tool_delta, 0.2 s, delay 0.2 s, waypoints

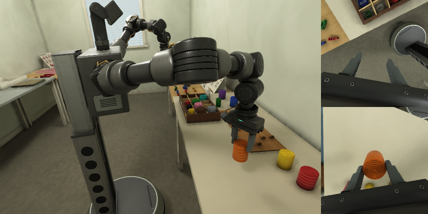R 271 414 552, 0 100 0, -53 0 85, 53. L 19 279 1347, 0 100 0, -59 0 -80, 62. Base. Camera 571, -3 41 91, 100 7 0

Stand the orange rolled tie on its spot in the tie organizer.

R464595500499500500496 L500500500500500501500 B500500501
